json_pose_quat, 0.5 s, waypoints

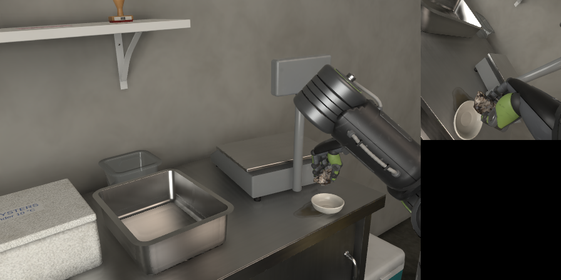R 217 -490 115, -8 -11 -99, 79 -62 0, 26, tips 15 28 113, 25 73 114, 6 69 115, -11 65 111, -28 66 100. Camera 330 488 564, 19 -92 -34, -98 -19 -4
{"arm": {"position": [0.217, -0.490, 0.115], "rotation": [0.032, 0.898, 0.436, -0.059], "gripper": 0.026, "thumb": [0.015, 0.028, 0.113], "index": [0.025, 0.073, 0.114], "middle": [0.006, 0.069, 0.115], "ring": [-0.011, 0.065, 0.111], "little": [-0.028, 0.066, 0.100]}}

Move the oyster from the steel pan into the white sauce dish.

{"arm": {"position": [0.202, -0.495, 0.090], "rotation": [0.030, 0.904, 0.421, -0.062], "gripper": 0.011, "thumb": [0.016, 0.044, 0.109], "index": [0.024, 0.066, 0.114], "middle": [0.006, 0.060, 0.112], "little": [-0.028, 0.067, 0.099]}}
